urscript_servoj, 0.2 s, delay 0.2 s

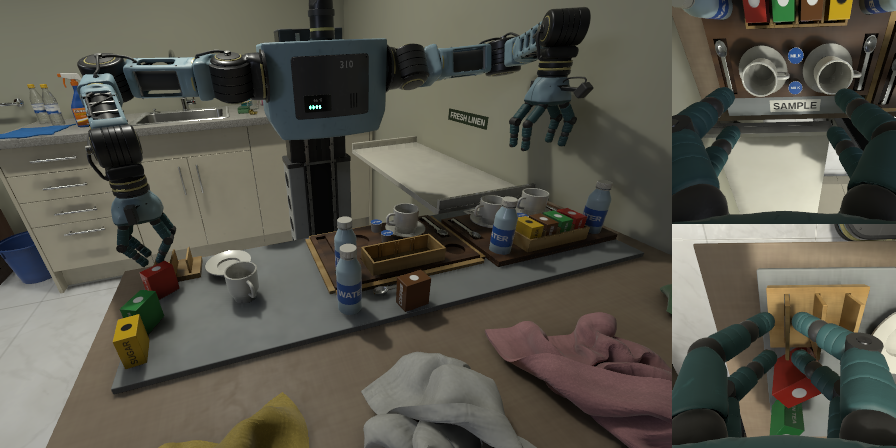R joints 74 106 -92 122 84 -72 -73, 309 -454 69, 0 0 -100, 1 100 0, 13, tips 19 -15 131, 19 14 131, -19 14 131, -19 -14 131. L joints 121 87 -109 114 -84 100 -65, 390 397 223, 0 0 -100, -5 -100 0, 79, tips 19 48 131, 19 -47 132, -19 -48 131, -19 48 131. Torso joints 684. Base. Camera 984 -259 420, -86 25 -45, 30 95 -4
servoj([1.2832, 1.8516, -1.6113, 2.1226, 1.4678, -1.2586, -1.2751]) # right
rq_move(226) # right
set_thumb([0.019, -0.015, 0.131]) # right
set_index([0.019, 0.014, 0.131]) # right
set_middle([-0.019, 0.014, 0.131]) # right
set_ring([-0.019, -0.014, 0.131]) # right
servoj([2.1168, 1.5210, -1.9052, 1.9930, -1.4641, 1.7499, -1.1410]) # left
rq_move(74) # left
set_thumb([0.019, 0.048, 0.131]) # left
set_index([0.019, -0.047, 0.132]) # left
set_middle([-0.019, -0.048, 0.131]) # left
set_ring([-0.019, 0.048, 0.131]) # left
set_torso([0.684])
set_base([0.000, 0.000, 0.0000])

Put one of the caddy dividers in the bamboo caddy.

servoj([1.2615, 1.8350, -1.6357, 2.1096, 1.4462, -1.2160, -1.2660]) # right
rq_move(244) # right
set_thumb([0.019, -0.011, 0.131]) # right
set_index([0.019, 0.010, 0.130]) # right
set_middle([-0.019, 0.010, 0.130]) # right
set_ring([-0.019, -0.010, 0.130]) # right
set_thumb([0.019, 0.048, 0.132]) # left
set_index([0.019, -0.047, 0.131]) # left
